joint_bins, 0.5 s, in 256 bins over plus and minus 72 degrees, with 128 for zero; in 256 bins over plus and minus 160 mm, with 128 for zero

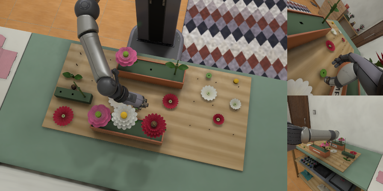R joints 80 13 86 45 -58 -61 -69, 593 32 849, 0 0 -100, 0 100 0, 39, tips 13 13 104, 20 66 105, 6 65 105, -8 34 56. Torso joints 765. Base. Camera 887 141 1859, -31 -8 -95, -21 98 -1

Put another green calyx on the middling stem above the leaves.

122 123 127 119 129 130 121 125 128 128 128 128 128 128 128 128 128 128 128 128 128 128 128 128
